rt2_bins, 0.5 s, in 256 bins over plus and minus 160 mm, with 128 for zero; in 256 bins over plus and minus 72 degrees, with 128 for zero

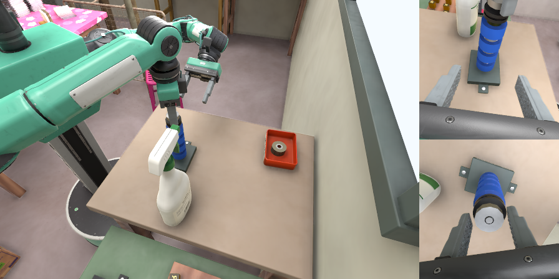R 549 140 202, 0 1 -100, -75 66 1, 46. L 512 267 167, 23 -84 -50, -97 -26 0, 71. Base. Camera 902 -155 614, -40 52 -76, 79 61 0

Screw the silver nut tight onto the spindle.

0 128 128 128 128 128 129 254 128 128 128 128 128 128 90 128 128 128
